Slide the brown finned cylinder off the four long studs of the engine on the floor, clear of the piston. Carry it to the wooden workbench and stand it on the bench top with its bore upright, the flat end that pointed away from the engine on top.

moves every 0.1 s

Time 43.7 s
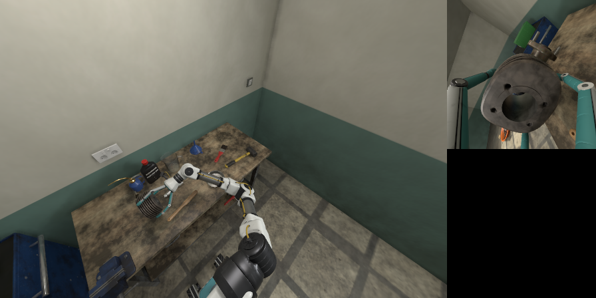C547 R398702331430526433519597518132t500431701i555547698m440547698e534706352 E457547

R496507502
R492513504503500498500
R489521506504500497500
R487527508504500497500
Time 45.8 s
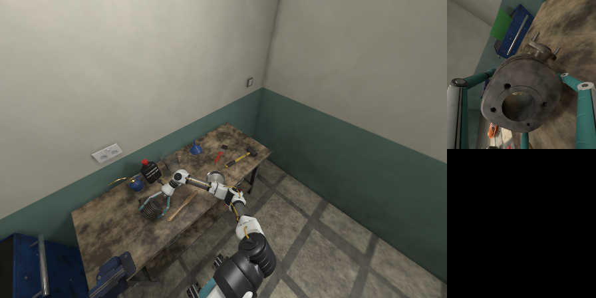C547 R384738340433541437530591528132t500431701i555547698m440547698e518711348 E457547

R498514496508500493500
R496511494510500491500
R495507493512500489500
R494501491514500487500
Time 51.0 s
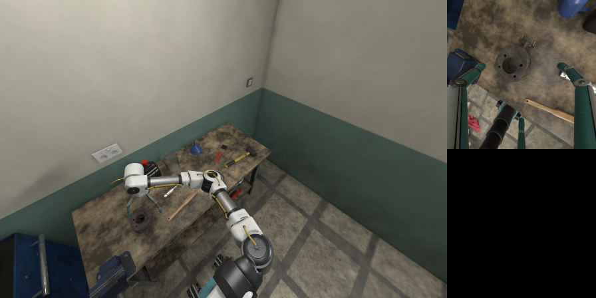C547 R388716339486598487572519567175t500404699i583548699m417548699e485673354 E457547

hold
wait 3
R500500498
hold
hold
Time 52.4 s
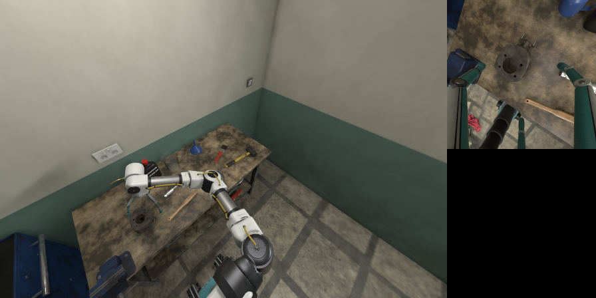C546 R388716339486598486572520567175t500404699i583548699m417548699e486673354 E457547

done
